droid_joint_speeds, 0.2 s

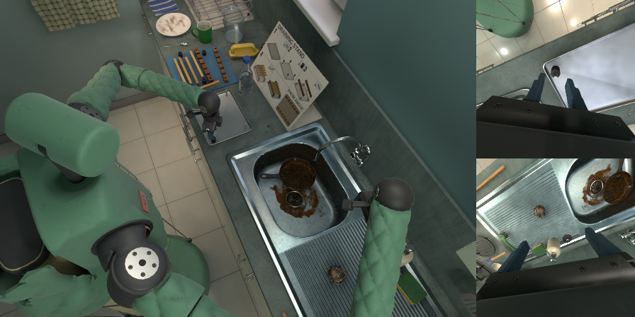R joints 66 63 -47 113 88 -114 67, 683 -411 1220, 0 0 -100, 36 93 0, 110. L joints 32 57 -46 134 63 -102 19, 524 263 943, 0 0 -100, 68 73 0, 40. Torso joints 770. Base. Camera 215 -485 2140, 25 42 -87, 86 -50 0

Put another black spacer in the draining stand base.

[0.00, 0.00, 0.00, 0.00, 0.00, 0.00, 0.00, 0.00, 0.09, 0.17, 0.18, -0.01, 0.25, -0.03, -0.08, 0.64, 0.000, 0.000, 0.000, 0.00]
